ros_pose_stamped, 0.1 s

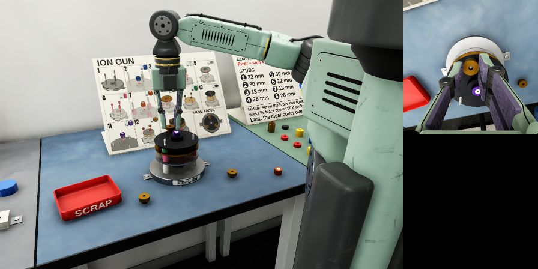R 711 127 129, 0 0 -100, -17 -99 0, 23. Base. Camera -15 299 418, 86 -31 -40, -34 -94 1
pose: {position: {x: 0.7113, y: 0.1269, z: 0.1292}, orientation: {x: 0.996, y: -0.084, z: 0.000, w: 0.002}}
gripper: {position: 0.0225}
base: {forward: 0.0000, left: 0.0000, turn_left: 0.000}

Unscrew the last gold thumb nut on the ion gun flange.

pose: {position: {x: 0.7112, y: 0.1280, z: 0.1301}, orientation: {x: 0.986, y: 0.167, z: 0.000, w: -0.002}}
gripper: {position: 0.0175}
base: {forward: -0.0001, left: -0.0001, turn_left: 0.000}
